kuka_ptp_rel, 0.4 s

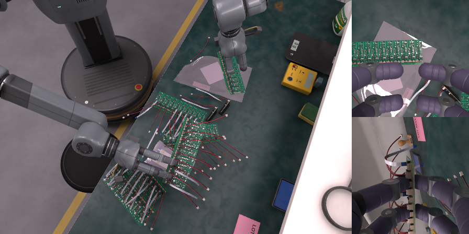R joints 101 19 -118 78 76 5 -136, 872 160 162, 54 79 -29, -37 -8 -93, 0, tips 22 -6 175, 22 9 175, -22 10 174, -22 -6 174. L joints 72 73 -48 92 -112 115 -4, 581 498 186, 6 26 -96, 98 -21 1, 17, tips 22 18 156, 22 -18 156, -22 -18 156, -22 17 156. Torso joints 438. Camera 1044 114 1006, -36 13 -92, 32 95 1

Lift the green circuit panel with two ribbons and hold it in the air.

R: PTP_REL {A1 7.26, A2 -2.74, A3 -14.71, A4 -0.54, A5 -5.76, A6 15.91, A7 14.64}
L: PTP_REL {A1 -3.98, A2 5.34, A3 0.54, A4 5.60, A5 5.43, A6 -1.04, A7 10.69}
L: GRIP(16.8)
